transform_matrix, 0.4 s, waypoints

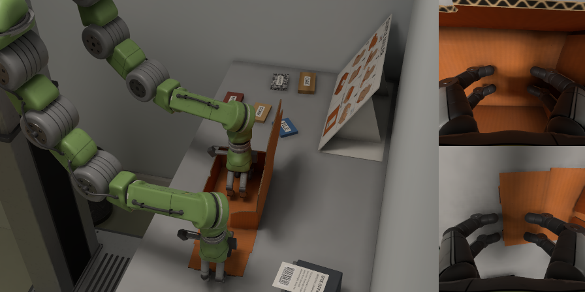R 541 -242 15, -1 19 -98, -6 98 19, 39, tips 19 -28 131, 18 28 130, -18 27 130, -18 -28 131. L 519 53 6, 1 0 -100, -6 100 0, 56, tips 19 36 135, 18 -36 136, -18 -35 136, -18 35 136. Base. Camera 876 -1179 1253, -24 72 -65, 96 28 -4
right matrix: -0.998 -0.063 -0.011 0.541 -0.064 0.980 0.190 -0.242 -0.002 0.191 -0.982 0.015; gripper: 0.039; thumb: 0.019 -0.028 0.131; index: 0.018 0.028 0.130; middle: -0.018 0.027 0.130; ring: -0.018 -0.028 0.131
left matrix: -0.998 -0.059 0.008 0.519 -0.059 0.998 0.001 0.053 -0.008 0.000 -1.000 0.006; gripper: 0.056; thumb: 0.019 0.036 0.135; index: 0.018 -0.036 0.136; middle: -0.018 -0.035 0.136; ring: -0.018 0.035 0.136
base: 0.000 0.000 0.000

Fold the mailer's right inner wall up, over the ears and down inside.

right matrix: -0.998 -0.053 -0.017 0.537 -0.055 0.981 0.188 -0.241 0.007 0.189 -0.982 0.006; index: 0.018 0.028 0.131; middle: -0.018 0.028 0.131
left matrix: -0.998 -0.062 0.006 0.518 -0.062 0.998 -0.008 0.053 -0.005 -0.008 -1.000 -0.007; gripper: 0.055; thumb: 0.018 0.033 0.137; index: 0.018 -0.037 0.138; middle: -0.018 -0.037 0.137; ring: -0.018 0.036 0.136
